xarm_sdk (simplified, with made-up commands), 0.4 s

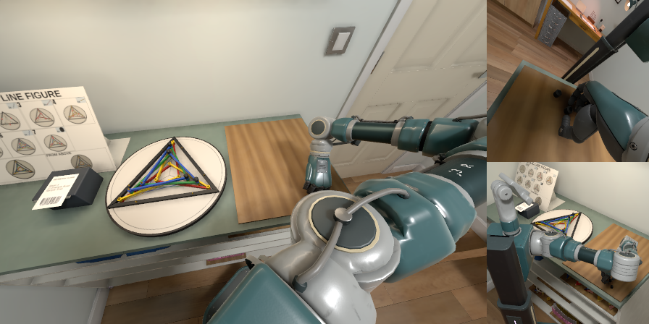R 125 -434 4, -3 4 -100, -64 77 5, 13, tips 17 28 106, 18 67 108, 6 43 74, -10 40 66, -21 39 60. Base. Head -45 51. Camera 104 -59 520, 44 -44 -78, -71 -71 0
arm.set_servo_cartesian([125.0, -434.0, 3.8, 177.0, 0.3, -140.5])
arm.set_gripper_position(111)
arm.move_thumb(16.9, 27.6, 105.7)
arm.move_index(17.5, 67.0, 108.1)
arm.move_middle(6.2, 43.4, 74.3)
arm.move_ring(-9.8, 40.4, 66.2)
arm.move_little(-21.4, 39.3, 59.7)
base.move(0.0, 0.0, 0.0)
head.move(-44.9, 51.1)

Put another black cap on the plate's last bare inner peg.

arm.set_servo_cartesian([124.9, -433.6, 2.4, 177.0, 0.3, -140.5])
arm.set_gripper_position(59)
arm.move_thumb(17.0, 30.5, 106.7)
arm.move_index(18.0, 60.8, 108.1)
arm.move_middle(6.2, 43.4, 74.4)
arm.move_little(-21.2, 39.3, 59.8)
base.move(0.0, 0.1, 0.0)
head.move(-44.8, 51.1)
